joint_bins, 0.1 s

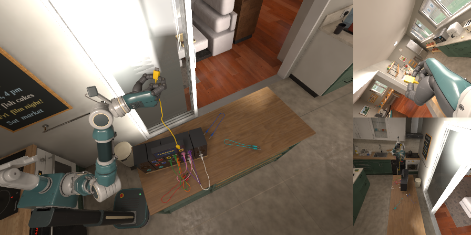R joints 21 129 19 57 -121 61 -62, 280 -713 1841, 87 -48 4, -49 -87 0, 7, tips 19 31 107, 18 61 109, 7 45 63, -10 43 56, -22 41 51. Torso joints 846. Base. Camera -127 -812 2213, 53 10 -84, -5 -99 -14

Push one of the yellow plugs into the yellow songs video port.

128 128 128 128 128 128 128 0 128 128 128 128 128 128 128 128 128 128 128 128 128 128 128 128 107 133 123
